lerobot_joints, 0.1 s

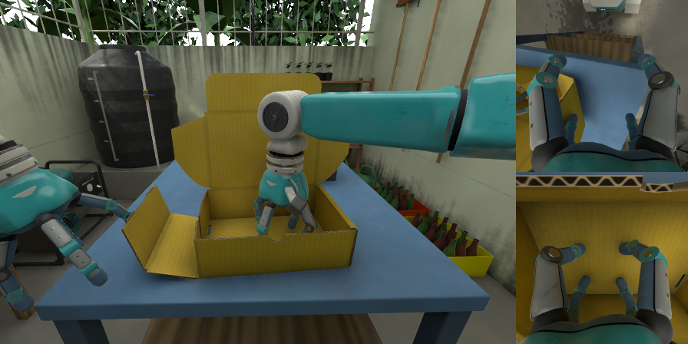R joints 68 12 -61 58 63 -87 4, 520 -43 15, 0 0 -100, 64 77 0, 66, tips 0 -39 123, 39 0 123, 0 41 123, -35 0 122. L joints 28 48 -28 113 69 -89 7, 410 233 56, 8 -34 -94, -75 60 -28, 123, tips 0 68 123, 68 0 123, 0 -69 123, -67 0 123. Torso joints 466. Base. Head 0 22. Camera 168 0 277, 93 0 -37, 0 -100 0
{"right_j1.pos": 67.5, "right_j2.pos": 12.5, "right_j3.pos": -61.1, "right_j4.pos": 58.4, "right_j5.pos": 63.5, "right_j6.pos": -87.0, "right_j7.pos": 3.7, "right_grip.pos": 52, "right_thumb_x.pos": 0.0, "right_thumb_y.pos": -38.6, "right_thumb_z.pos": 122.9, "right_index_x.pos": 39.2, "right_index_y.pos": 0.0, "right_index_z.pos": 122.6, "right_middle_x.pos": 0.0, "right_middle_y.pos": 40.5, "right_middle_z.pos": 122.8, "right_ring_x.pos": -35.3, "right_ring_y.pos": 0.0, "right_ring_z.pos": 122.4, "left_j1.pos": 28.4, "left_j2.pos": 48.1, "left_j3.pos": -28.2, "left_j4.pos": 113.4, "left_j5.pos": 68.6, "left_j6.pos": -88.9, "left_j7.pos": 7.4, "left_grip.pos": 98, "left_thumb_x.pos": 0.0, "left_thumb_y.pos": 67.8, "left_thumb_z.pos": 122.8, "left_index_x.pos": 67.6, "left_index_y.pos": 0.0, "left_index_z.pos": 123.5, "left_middle_x.pos": 0.0, "left_middle_y.pos": -69.0, "left_middle_z.pos": 122.5, "left_ring_x.pos": -67.4, "left_ring_y.pos": 0.0, "left_ring_z.pos": 123.1, "t1.pos": 466.2, "forward.pos": 0.0, "left.pos": 0.0, "turn_left.pos": 0.0, "pan.pos": 0.1, "tilt.pos": 22.1}

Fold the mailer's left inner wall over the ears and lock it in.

{"right_j1.pos": 66.9, "right_j2.pos": 11.9, "right_j3.pos": -61.9, "right_j4.pos": 57.4, "right_j5.pos": 62.7, "right_j6.pos": -85.9, "right_j7.pos": 3.9, "right_grip.pos": 51, "right_thumb_x.pos": 0.0, "right_thumb_y.pos": -38.2, "right_thumb_z.pos": 123.0, "right_index_x.pos": 41.2, "right_index_y.pos": 0.0, "right_index_z.pos": 124.4, "right_middle_x.pos": 0.0, "right_middle_y.pos": 39.1, "right_middle_z.pos": 123.6, "right_ring_x.pos": -37.9, "right_ring_y.pos": 0.0, "right_ring_z.pos": 123.5, "left_j1.pos": 29.2, "left_j2.pos": 46.1, "left_j3.pos": -29.2, "left_j4.pos": 117.5, "left_j5.pos": 63.5, "left_j6.pos": -86.7, "left_j7.pos": 10.4, "left_grip.pos": 100, "left_thumb_x.pos": 0.0, "left_thumb_y.pos": 67.7, "left_thumb_z.pos": 122.8, "left_index_x.pos": 67.9, "left_index_y.pos": 0.0, "left_index_z.pos": 123.4, "left_middle_x.pos": 0.0, "left_middle_y.pos": -72.1, "left_middle_z.pos": 121.3, "left_ring_x.pos": -67.7, "left_ring_y.pos": 0.0, "left_ring_z.pos": 123.4, "t1.pos": 465.8, "forward.pos": 0.0, "left.pos": 0.0, "turn_left.pos": 0.0, "pan.pos": -0.1, "tilt.pos": 22.1}
